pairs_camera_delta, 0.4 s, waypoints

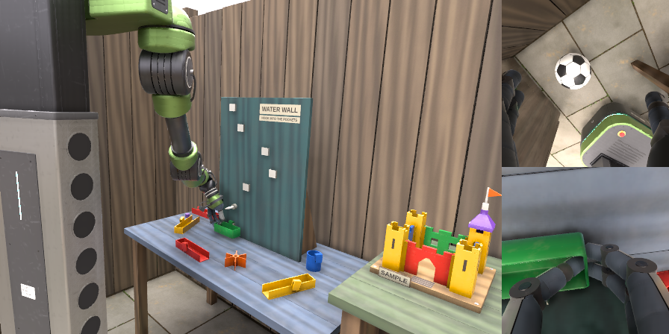R -158 268 1502, 6 92 39, -73 -23 64, 0, tips 0 -7 144, 12 6 146, -12 6 146. L -886 190 1535, -6 97 23, 99 2 17, 126, tips 0 75 145, 12 -74 147, -12 -74 147. Base. Camera 588, 4 -98 -18

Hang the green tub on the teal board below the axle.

R: position x=+1 y=+1 z=+0 rotation rx=-0.1 ry=+0.0 rz=+0.0 thumb thumb_x=+0 thumb_y=-3 thumb_z=+0 index index_x=+0 index_y=+2 index_z=+0 middle middle_x=+0 middle_y=+2 middle_z=+0 | L: position x=+52 y=+7 z=-18 rotation rx=-3.4 ry=+4.8 rz=+1.5 grip=-25 thumb thumb_x=+0 thumb_y=-16 thumb_z=+0 index index_x=+0 index_y=+17 index_z=+1 middle middle_x=+0 middle_y=+17 middle_z=+1 | base forward=+0 left=+0 turn_left=+0.0
